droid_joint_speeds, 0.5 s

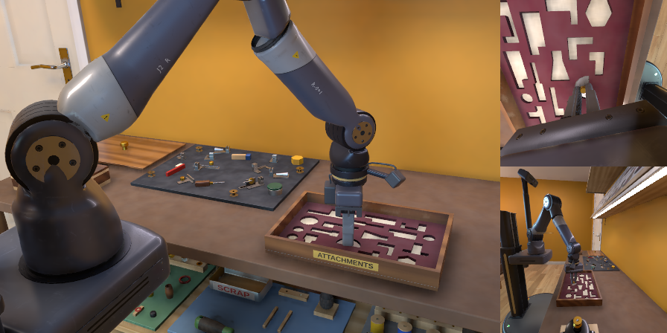R joints 42 57 83 0 40 -147, 422 -324 27, 0 0 -100, -96 -26 0, 11. Torso joints 528. Base. Camera -373 -537 515, 82 43 -38, 44 -89 -6

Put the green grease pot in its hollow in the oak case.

[0.00, -0.01, 0.00, 0.00, 0.01, 0.00, 0.77, 0.000, 0.000, 0.000, 0.000]
